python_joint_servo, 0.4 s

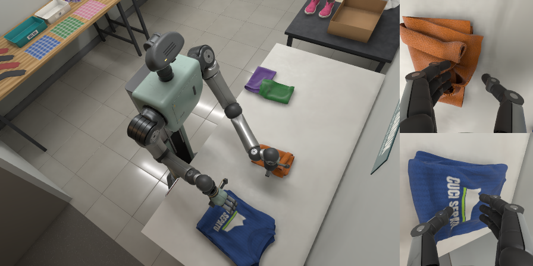R joints -13 -8 8 130 -3 -90 -9, 459 -255 953, 44 2 -90, 90 2 44, 50, tips 0 -35 145, 23 33 147, 0 33 146, -23 33 147. L joints 28 -1 -44 68 56 -102 78, 553 89 848, 1 18 -98, 8 -98 -18, 60, tips 0 40 145, 23 -38 147, 0 -38 147, -23 -38 147. Torso joints 865. Base. Camera 694 -551 2266, -38 39 -84, 84 52 -14
right.servo_j([-0.226, -0.136, 0.142, 2.261, -0.058, -1.571, -0.162])
right.gripper.move(0.050)
right.move_thumb(0.000, -0.035, 0.145)
right.move_index(0.023, 0.033, 0.147)
right.move_middle(0.000, 0.033, 0.146)
right.move_ring(-0.023, 0.033, 0.147)
left.servo_j([0.496, -0.026, -0.764, 1.192, 0.971, -1.776, 1.368])
left.gripper.move(0.060)
left.move_thumb(0.000, 0.040, 0.145)
left.move_index(0.023, -0.038, 0.147)
left.move_middle(0.000, -0.038, 0.147)
left.move_ring(-0.023, -0.038, 0.147)
torso.move(0.865)
base.move(0.000, 0.000, 0.000)

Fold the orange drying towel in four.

right.gripper.move(0.051)
right.move_index(0.023, 0.034, 0.147)
right.move_middle(0.000, 0.034, 0.146)
right.move_ring(-0.023, 0.034, 0.147)
left.servo_j([0.472, -0.029, -0.758, 1.272, 0.994, -1.765, 1.361])
left.move_middle(0.000, -0.039, 0.146)
left.move_ring(-0.023, -0.038, 0.146)
